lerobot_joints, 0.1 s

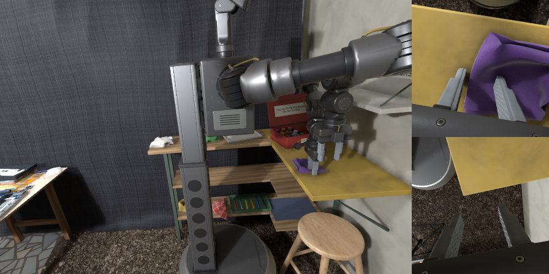R joints 104 27 -112 131 -70 0 99, 401 -187 162, 0 0 -100, 100 3 0, 50. L joints 88 -10 -121 91 -60 -3 7, 425 -28 16, 1 1 -100, 7 100 1, 40. Torso joints 746. Base. Camera -5 -902 548, -5 93 -36, 100 2 -8
{"right_j1.pos": 104.3, "right_j2.pos": 27.2, "right_j3.pos": -112.0, "right_j4.pos": 130.6, "right_j5.pos": -70.0, "right_j6.pos": -0.2, "right_j7.pos": 99.1, "right_grip.pos": 45, "left_j1.pos": 87.9, "left_j2.pos": -9.7, "left_j3.pos": -121.2, "left_j4.pos": 90.9, "left_j5.pos": -59.6, "left_j6.pos": -2.7, "left_j7.pos": 6.6, "left_grip.pos": 36, "t1.pos": 746.2, "forward.pos": 0.0, "left.pos": 0.0, "turn_left.pos": 0.0}

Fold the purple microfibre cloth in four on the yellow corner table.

{"right_j1.pos": 104.4, "right_j2.pos": 27.2, "right_j3.pos": -112.0, "right_j4.pos": 130.6, "right_j5.pos": -70.0, "right_j6.pos": -0.1, "right_j7.pos": 99.1, "right_grip.pos": 45, "left_j1.pos": 87.9, "left_j2.pos": -9.6, "left_j3.pos": -121.2, "left_j4.pos": 90.8, "left_j5.pos": -59.6, "left_j6.pos": -2.7, "left_j7.pos": 6.6, "left_grip.pos": 27, "t1.pos": 746.2, "forward.pos": 0.2, "left.pos": 0.0, "turn_left.pos": 0.0}
